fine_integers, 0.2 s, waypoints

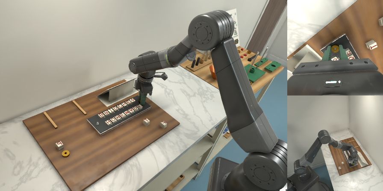R 559 -301 867, 0 0 -100, -56 83 0, 26. Base. Camera 353 530 1588, 18 -76 -63, -93 -34 14
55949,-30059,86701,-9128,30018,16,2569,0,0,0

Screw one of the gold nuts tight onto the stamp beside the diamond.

55935,-29973,86703,-1869,31328,17,0,-11,25,1
